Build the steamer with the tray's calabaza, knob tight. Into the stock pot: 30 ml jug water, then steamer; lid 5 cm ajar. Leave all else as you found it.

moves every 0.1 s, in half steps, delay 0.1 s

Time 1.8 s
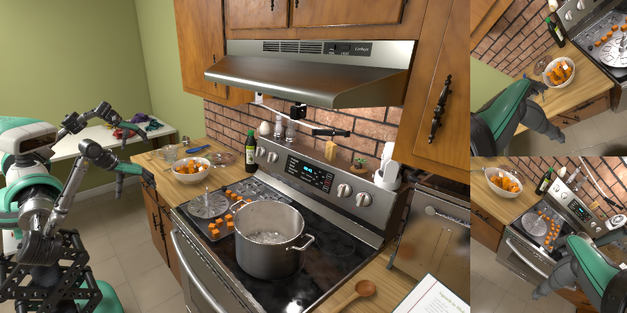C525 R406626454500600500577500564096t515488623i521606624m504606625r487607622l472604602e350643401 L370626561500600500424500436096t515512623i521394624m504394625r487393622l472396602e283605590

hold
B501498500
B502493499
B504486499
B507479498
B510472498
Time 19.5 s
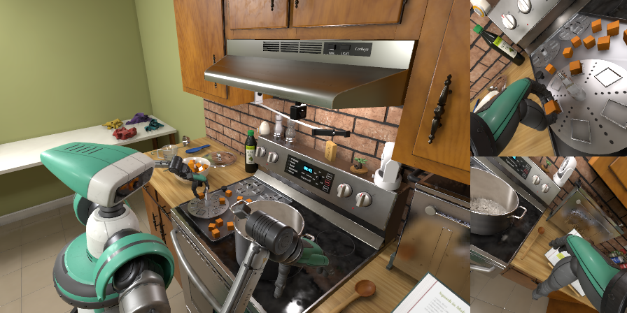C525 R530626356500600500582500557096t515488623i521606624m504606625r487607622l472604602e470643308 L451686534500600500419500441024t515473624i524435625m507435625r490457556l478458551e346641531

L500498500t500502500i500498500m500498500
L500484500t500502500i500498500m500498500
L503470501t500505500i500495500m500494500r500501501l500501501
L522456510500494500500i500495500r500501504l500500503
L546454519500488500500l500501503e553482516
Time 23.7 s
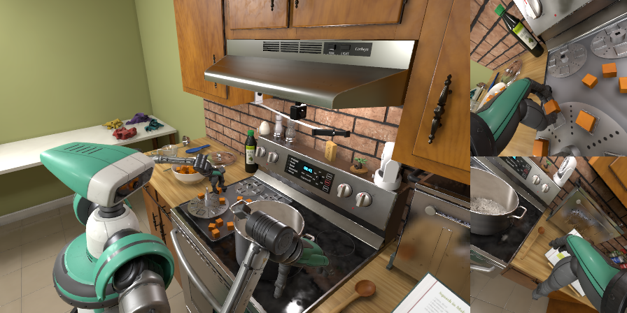C525 R530626356500600500582500557096t515488623i521606624m504606625r487607622l472604602e470643308 L469681538501600501458501409021t515472624i523436625m507436625r491460559l479460553e374636535

hold
Lt501484495r499499499l500499499
hold
hold
L497506497r500499499
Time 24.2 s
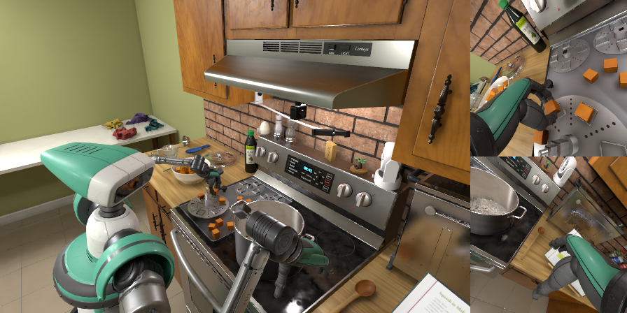C525 R530626356500600500582500557096t515488623i521606624m504606625r487607622l472604602e470643308 L468681537500600500459500409021t515472624i523436625m506436625r490458557l478459551e374636535

L496514495500502500500
L496518495500504500500
L497518499
hold
hold
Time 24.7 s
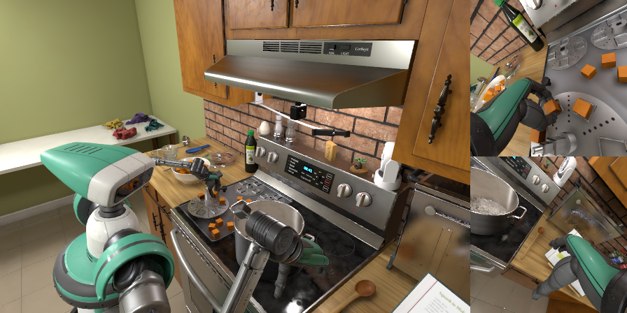C525 R530626356500600500582500557096t515488623i521606624m504606625r487607622l472604602e470643308 L467685536500600500458500409021t515472624i523436625m506436625r490457556l478458551e373638535

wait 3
L500502500t500492498i500504499m500504499
L500504500t501500500i500501500m500501500
Lt500501500i500499500m500499500
L500498500t500501500i500498500m500498500
L500486500t500501500i500497500m500497500
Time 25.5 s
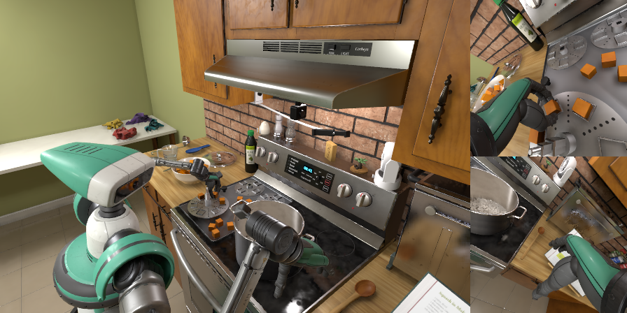C525 R530626356500600500582500557096t515488623i521606624m504606625r487607622l472604602e470643308 L467686536500600500458500409025t516474624i523435625m506435625r490457556l478458551e373638535

L504472498500502500500t500502500i500497500m500497500
L524468494500518500500t500505500i500495500m500494500r500500503l500501501
L548476489500534500500t500503500r500501504l500502505
L564488486500546500500t500502500i500497500r500503504l500501504
L572496485500552500500r500502505l500501502e533496496
